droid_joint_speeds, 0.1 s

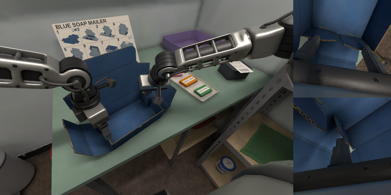R joints 100 47 -116 114 -117 55 -98, 484 -162 78, 44 13 -89, 4 99 17, 0. L joints 110 18 -119 108 -77 63 12, 378 42 84, -1 -1 -100, -94 -35 1, 91. Torso joints 395. Base. Head -20 46. Camera 114 -28 450, 66 -24 -71, -34 -94 0

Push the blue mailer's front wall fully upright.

[0.04, -0.08, 0.06, -0.24, 0.40, -0.03, -0.33, 1.00, 0.01, 0.00, -0.01, 0.03, -0.04, -0.03, 0.05, 0.18, 0.001, 0.000, 0.000, 0.00, 0.00, 0.00]
